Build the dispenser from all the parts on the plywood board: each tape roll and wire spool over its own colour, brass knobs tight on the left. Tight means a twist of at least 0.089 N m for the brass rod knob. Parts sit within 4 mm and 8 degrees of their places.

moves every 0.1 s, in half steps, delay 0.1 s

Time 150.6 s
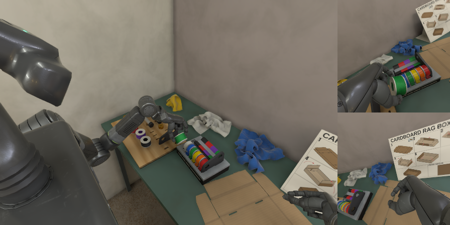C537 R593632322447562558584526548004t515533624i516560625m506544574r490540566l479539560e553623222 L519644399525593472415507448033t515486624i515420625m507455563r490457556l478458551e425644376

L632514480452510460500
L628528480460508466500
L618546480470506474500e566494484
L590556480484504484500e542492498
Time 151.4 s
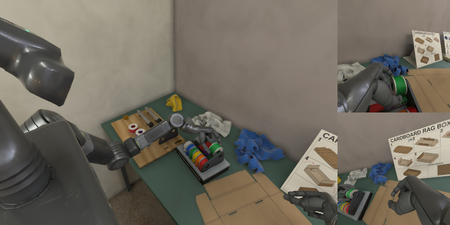C537 R593632322447562558584526548004t515533624i516560625m506544574r490540566l479539560e553623222 L553657392544570444414514451033t514486624i514420625m507455563r490457556l478458551e443643372

hold
L498500500
hold
hold
hold
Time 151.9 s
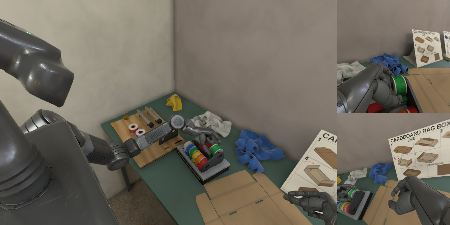C537 R593632322447562558584526548004t515533624i516560625m506544574r490540566l479539560e553623222 L553658392543570444414514451033t514486624i514420625m507455563r490457556l478458551e444643372

hold
L494496500
hold
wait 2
L500502494494500496500
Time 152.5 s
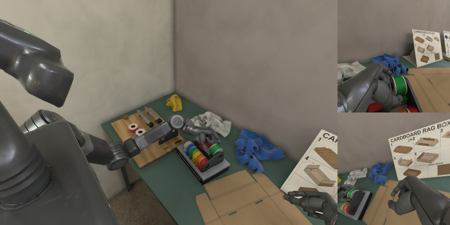C537 R593632322447562558584526548004t515533624i516560625m506544574r490540566l479539560e553623222 L553658392543570444414514451033t514486624i514420625m507455563r490457556l478458551e443644372

L502506490490500494500
L502508490
L500504496
L498502498
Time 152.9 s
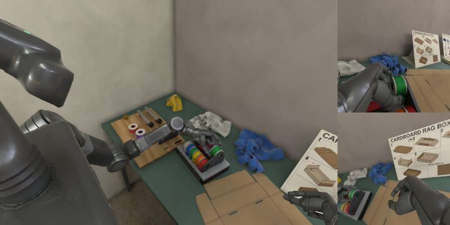C537 R593632322447562558584526548004t515533624i516560625m506544574r490540566l479539560e553623222 L554659390545567441414514450033t514486624i514420625m507455563r490457556l478458551e444644370

L498500500
L498498500
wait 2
L498498500500500498500t501488499i502512499
L496498500502500496500t501500500i500501500
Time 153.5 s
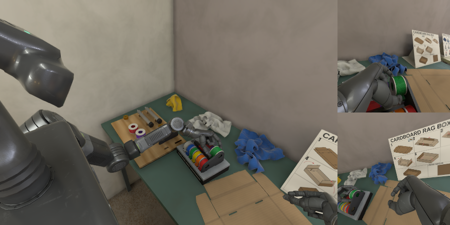C537 R593632322447562558584526548004t515533624i516560625m506544574r490540566l479539560e553623222 L554660390545567441414514450033t514486624i514420625m507455563r490457556l478458551e444644370

Lt500501500i500499500
L496498500502500496500t500501500i500498500
Lt500502500i500498500
Lt500502500i500498500
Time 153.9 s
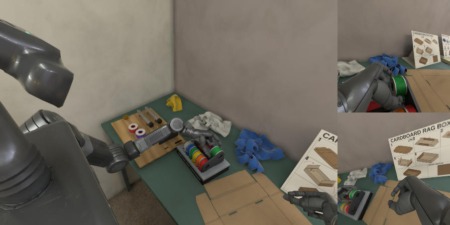C537 R593632322447562558584526548004t515533624i516560625m506544574r490540566l479539560e553623222 L554660390547566441415516450037t514488624i515418625m507455563r490457556l478458551e443645370

L498496500t500507500i500494500m500501504r500502504l501502502
L496492502m500502507r500501503l500501503
L488478512502500502500t500504500m500502508r500502507l501502505
L476462522506500504500t501501500m500500506l500501504
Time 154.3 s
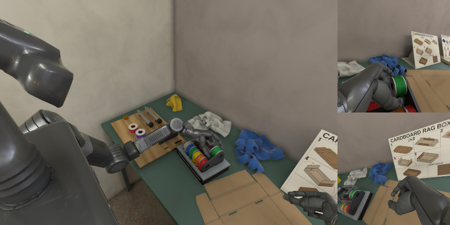C537 R593632322447562558584526548004t515533624i516560625m506544574r490540566l479539560e553623222 L554659390547566442415517450045t514494625i515412625m507457568r490458559l478459553e443645370

L456446530522500510500m500499505r500500504
L434440534536502518500r500500502l500500502
L410446540548502526500r500500502
L392458546552502528500l500500502
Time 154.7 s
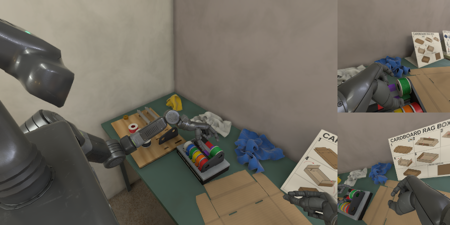C537 R593632322447562558584526548004t515533624i516560625m506544574r490540566l479539560e553623222 L544650397540579454413517454046t515495625i515412625m507456574r490459564l478460557e435642379

L380474550552502528500r500500502
L374484552550502528500l501500501
L374490554548502526500
L372494554546502526500l501501501
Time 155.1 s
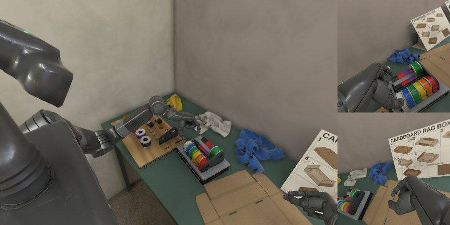C537 R593632322447562558584526548004t515533624i516560625m506544574r490540566l479539560e553623222 L520645408524596485410516460046t515495625i515412625m507456574r490459566l479460559e417636387

L374498552546502526500e398464516
L374504552546502526500e394460506
L376514552548502526500e390456496
L378524550548502528500e390454488
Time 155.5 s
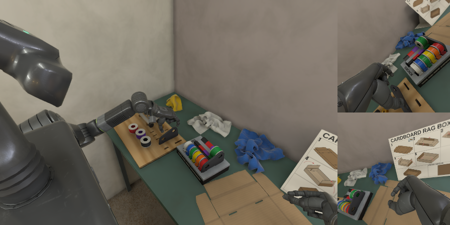C537 R593632322447562558584526548004t515533624i516560625m506544574r490540566l479539560e553623222 L495646420507598516407512465046t515495625i515412625m507456574r490459566l479461560e395628389

L382540548550502528500e396460474
L386552546550502528500e406468460
L398568542550502528500
L412574536546502526500
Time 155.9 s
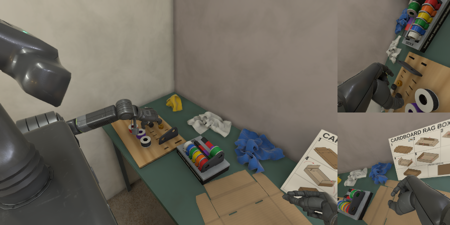C537 R593632322447562558584526548004t515533624i516560625m506544574r490540566l479539560e553623222 L471654431490587548405506470046t515495625i515412625m507456574r490459566l479461560e376622382

L434570524536502520500
L456552516526500514500
L476532510516500508500
L490518506
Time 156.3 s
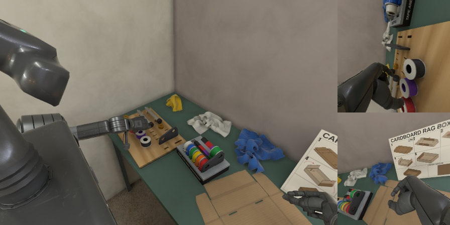C537 R593632322448562558584526548004t515533624i516560625m506544574r490540566l479539560e553623222 L459666436481572566404501471046t515495625i515412625m507456574r490459566l479461560e371625373

L498506502502500502500
hold
hold
hold
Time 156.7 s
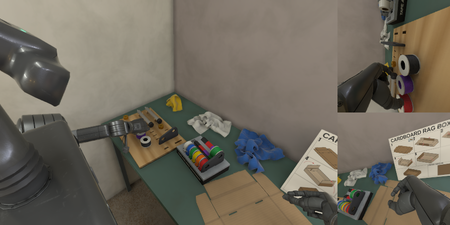C537 R593632322448562558584526548004t515533624i516560625m506544574r490540566l479539560e553623222 L458667436480571568404500471046t515495625i515412625m507456574r490459566l479461560e371625372

hold
L502498500
L504498500
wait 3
L500512498502500500500t500498500i501502500
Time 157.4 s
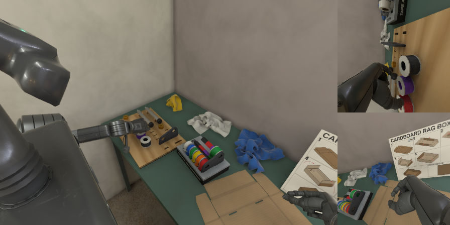C537 R593632322448562558584526548004t515533624i516560625m506544574r490540566l479539560e553623222 L459667437480571568404500471046t515495625i515412625m507456574r490459566l479461560e372625373

L498524498t500491500i501510500m500500499r500500498l500499498
L498532498t500497500i500503500m499500500r500501500l500499500
L498528500t500501500i500498500
L500518500m500500501r500500501l500500501
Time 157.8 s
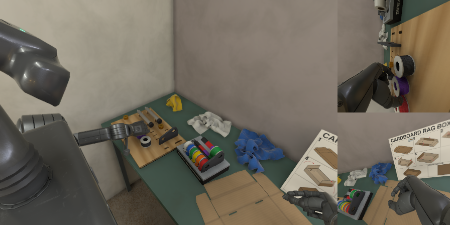C537 R593632322448562558584526548004t515533624i516560625m506544574r490540566l479539560e553623222 L459672436480570568404500471040t515491625i515416626m506456574r490460566l479460559e373628370

Li500497500
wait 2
Lt500496500i500504500
hold
Lt500496500i500504500
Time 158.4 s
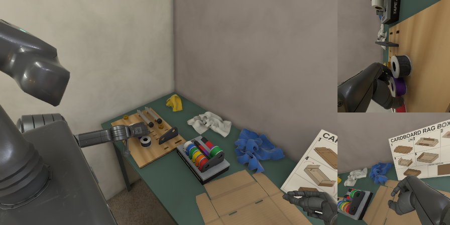C537 R593632322448562558584526548004t515533624i516560625m506544574r490540566l479539560e553623222 L458673436480570568404500471040t515490625i515416626m506456574r490460566l479461560e373629370

Lt500497500i500504500
Lt500497500i500505500
Lt500497500i500505500
hold
Lt501489499i501512499m500500497r500500497l500500498
Lt501479497i502520497
Lt501477496i502522496m500500497r500500497l501500497
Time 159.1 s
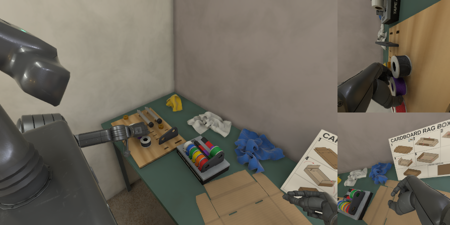C537 R593632322448562558584526548004t515533624i516560625m506544574r490540566l479539560e553623222 L458673436480570568404500471034t515487625i515421626m506456572r490460564l478460558e373629370

L502486500t501475496i502524495m500500497r500500497
L504462500498500498500m500500497r500500497l501499498
L512424498492500494500m500500497r500500497l500500498
L522390494480498490500m500500497r500500497l500500498
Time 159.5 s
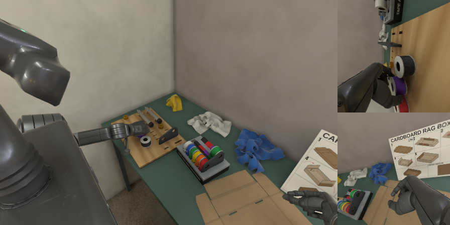C537 R593632322447562558584526548004t515533624i516560625m506544574r490540566l479539560e553623222 L459667436481572567404501471033t515487625i515421626m506456569r490460561l479460555e372625373

L544374486470498484500
L568376478460498480500m500500497r500499497l500499498
L592396468454498476500
L612422460448498474500m500500497l500499498
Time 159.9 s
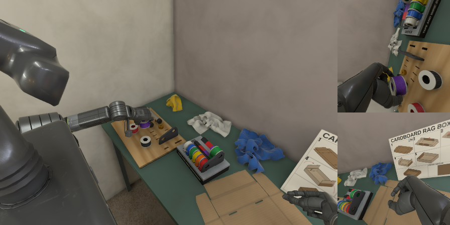C537 R593632322448562558584526548004t515533624i516560625m506544574r490540566l479539560e553623222 L471645432490588547405506469033t515487625i515421625m506456565r490459558l479459553e378617387

L626450454446498472500m500499498r499499498l500499498
L634468452448498472500
L636480450448498472500
L638488450448498472500i503524495r500498499
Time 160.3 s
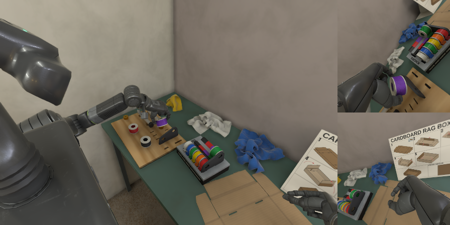C537 R593632322448562558584526548004t515533624i516560625m506544574r490540566l479539560e553623222 L498639421507599512407511464034t515487625i515421625m506455563r490458556l478458551e402625394

L634496450450498472500
L636504450450498472500
L632512452448496472500
L630522452446496470500
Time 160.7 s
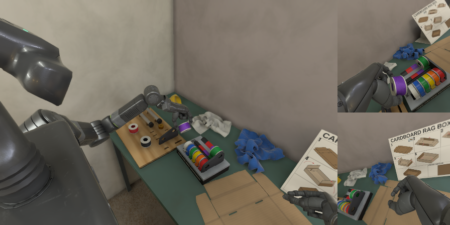C537 R593632322447562558584526548004t515533624i516560625m506544574r490540566l479539560e553623222 L525639410524594478410513459034t515487625i516421626m506455563r490457555l478458551e425632391

L616542456446496470500
L596570464446496470500
L566580476456496476500
L536572484472496484500
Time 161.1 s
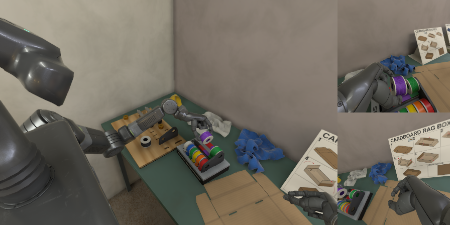C537 R594632322447562558584526548004t515533624i516560625m506544574r490540566l479539560e553623222 L546650401540575447413513453034t514487625i516421626m506455563r490457555l478458551e439639381

L514550492488496492500
L502530496496498496500
L500512500
L498504500t504476495m500500499
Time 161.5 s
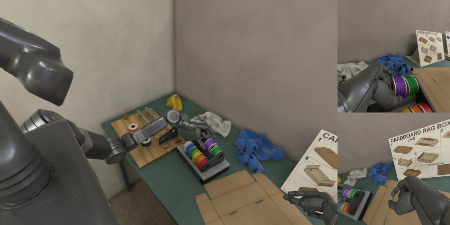C537 R593632322447562558584526548004t515533624i516560625m506544574r490540566l479539560e553623222 L549657400543570444414514451034t514487625i516421626m506455563r490457555l478458551e440641377

hold
hold
hold
hold
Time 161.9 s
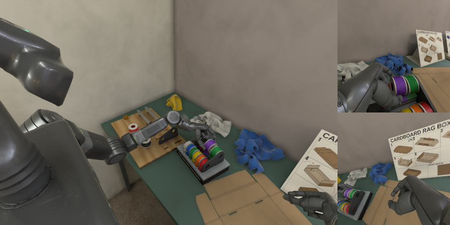C537 R593632322447562558584526548004t515533624i516560625m506544574r490540566l479539560e553623222 L549658400543570444414514451034t515487624i516421626m506455562r490457555l478458551e440641377

hold
L496496502
L494496502
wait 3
L502500492496500498500
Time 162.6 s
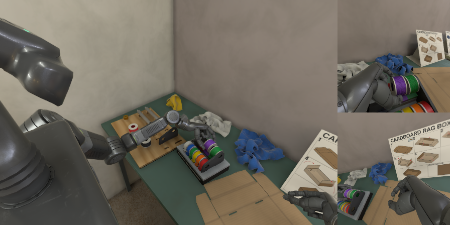C537 R593632322447562558584526548004t515533624i516560625m506544574r490540566l479539560e553623222 L548658400543570444414514451034t515487624i516421626m506455562r490457555l478458551e440641377

L504504486494500496500
L504508488
L500508496
hold
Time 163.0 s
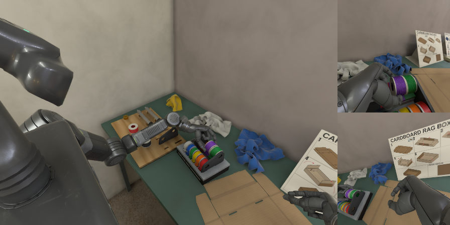C537 R593632322447562558584526548004t515533624i516560625m506544574r490540566l479539560e553623222 L549659398545568442414514450034t515487624i516421626m506455562r490457555l478458551e440642376

hold
hold
L498498498500500498500t502482498i501518497
L498498498502500496500t500494500i500506500
Lt500501500i500499500
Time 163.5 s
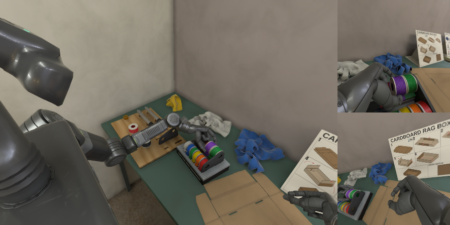C537 R593632322447562558584526548004t515533624i516560625m506544574r490540566l479539560e553623222 L549660398545568442415515450035t515488624i515421626m506455562r490457555l478458551e440642375

L496498500502500498500t500501500
Lt500501500i501498500
Lt500502500i500498500
L498496502t500505500i500495500m500500502r500501501l500501501
L496492504t500506500i500494500m500501506r500501502l500500503
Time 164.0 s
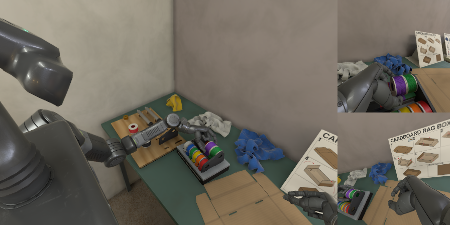C537 R593632322447562558584526548004t515533624i516560625m506544574r490540566l479539560e553623222 L549660398546568443415516451039t515490624i516417626m506455562r490457555l478458551e440642375

L488476512502500500500i500495500m500502507r500502506l500501503
L474458522508500502500t500502500m500501507r500501504l501502506
L448444534524500512500m500500506r500501506e466488532
L422440540540502522500r500501505l500500503
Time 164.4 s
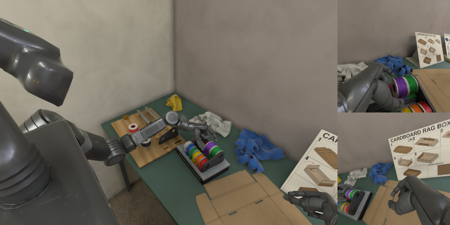C537 R594632322447562558584526548004t515533624i516560625m506544574r490540566l479539560e553623222 L546654401545571446414517451046t515495624i515412626m506457570r490459561l478460556e436641379

L394448546550502526500r500501504l500500502
L378462550552502528500m500500501r500500502
L368476556550502528500r500500501
L370484556546502526500l501500501
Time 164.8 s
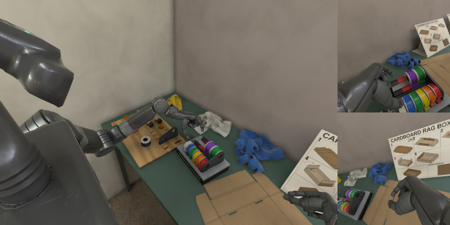C537 R593632322447562558584526548004t515533624i516560625m506544574r490540566l479539560e553623222 L525646412530591473411517457046t515495624i515412626m506457574r490460565l478461559e420635388

L368490556544502524500
L368494556544502524500
L366498556544504524500
L368504556544504524500e390452492
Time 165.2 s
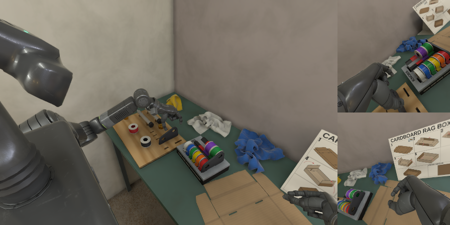C537 R593632322447562558584526548004t515533624i516560625m506544574r490540566l479539560e553623222 L499645424514599502408514463046t515495624i515412626m506457574r490460566l479461560e397627391

L370514556544502526500
L372524554546500526500
L374538552548502526500
L378552552550502528500
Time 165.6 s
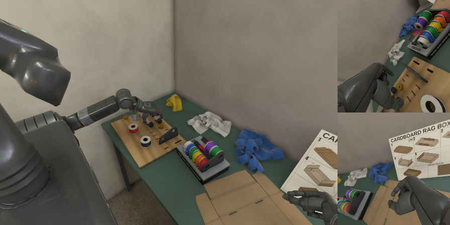C537 R593632322447562558584526548004t515533624i516560625m506544574r490540566l479539560e553623222 L473648436499595532406509468046t515495624i515412626m506457574r490460566l479461560e377618385

L386568548550502528500
L400576542546502526500
L426570528536500520500
L452554518526500514500
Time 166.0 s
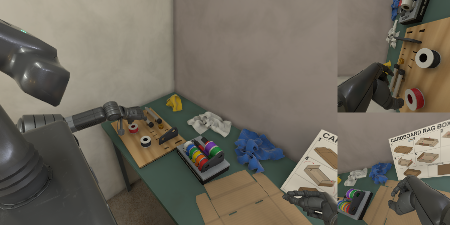C537 R593632322447562558584526548004t515533624i516560625m506544574r490540566l479539560e553623222 L451661446484578560404503472046t515495624i515412626m506457574r490460566l479461560e367621373

L474534510516500510500
L488518506508500506500
L494508502
hold
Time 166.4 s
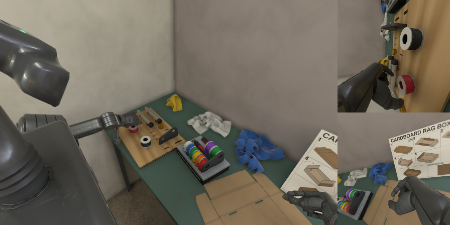C537 R593632322448562558584526548004t515533624i516560625m506544574r490540566l479539560e553623222 L446667449480571568404500472046t515495624i515412626m506457574r490460566l479461560e367624369

hold
hold
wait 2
L506498500
hold
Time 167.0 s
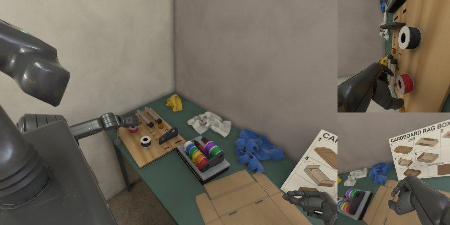C537 R593632322448562558584526548004t515533624i516560625m506544574r490540566l479539560e553623222 L446667449480571568404500472046t515495624i515412626m506457574r490460566l479461560e367624369

hold
hold
L500512498t500499500i500501500
L500524498t500496500i500503500
L502530498t500489500i500510500m500500498r500500498l500500498
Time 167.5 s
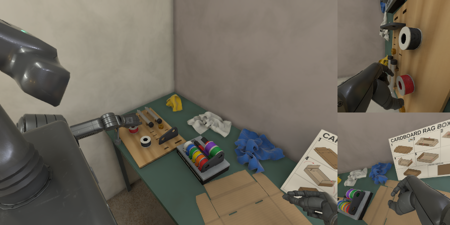C537 R593632322448562558584526548004t515533624i516560625m506544574r490540566l479539560e553623222 L446669449480571568404500472045t515495624i515412626m506457574r490460566l479461560e368625368

L502528500t500497500i500502500m500500501r499500500l500501500
Lt500503500i500497500m500500501r500500501
L500508500t500506500r500500501l500500501
Lt500504500
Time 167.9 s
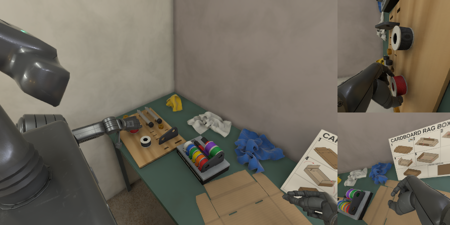C537 R593632322448562558584526548004t515533624i516560625m506544574r490540566l479539560e553623222 L446673449480571568404500472041t515492625i515414626m506457574r490460566l479462559e369627367

L500500498t500501500
hold
Lt500495500i500503500
Lt500496500
Lt500496500i500503500
